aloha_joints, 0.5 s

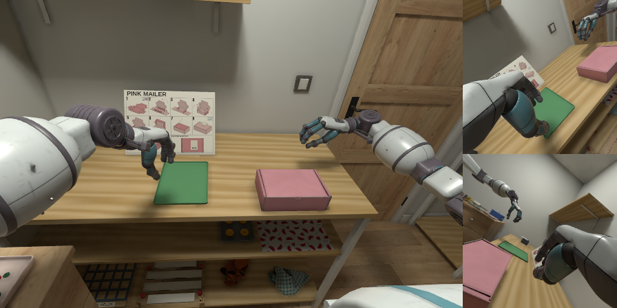R joints 83 24 -41 54 123 -75 -78, 883 -60 169, 3 67 -74, 3 74 67, 14, tips 21 41 154, 30 75 154, 6 75 155. L joints 80 91 -57 112 94 -43 0, 646 482 223, 13 -12 -99, -93 34 -16, 50, tips 21 -23 153, 30 -93 155, 5 -94 154. Torso joints 470. Base. Camera 89 338 649, 82 -9 -56, -7 -100 6
[1.397, 1.586, -0.989, 1.947, 1.638, -0.751, 0.003, 0.42, 0.021, -0.023, 0.153, 0.030, -0.093, 0.155, 0.005, -0.094, 0.154, 1.456, 0.411, -0.715, 0.943, 2.141, -1.310, -1.370, 0.12, 0.021, 0.041, 0.154, 0.030, 0.075, 0.154, 0.006, 0.075, 0.155, 0.470, 0.000, 0.000, 0.000]

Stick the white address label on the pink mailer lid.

[1.451, 1.672, -1.104, 1.769, 1.823, -0.644, -0.191, 0.44, 0.021, -0.022, 0.153, 0.030, -0.094, 0.155, 0.005, -0.095, 0.154, 1.457, 0.411, -0.716, 0.943, 2.140, -1.310, -1.369, 0.12, 0.021, 0.041, 0.154, 0.030, 0.074, 0.155, 0.006, 0.076, 0.155, 0.470, 0.000, 0.000, 0.000]
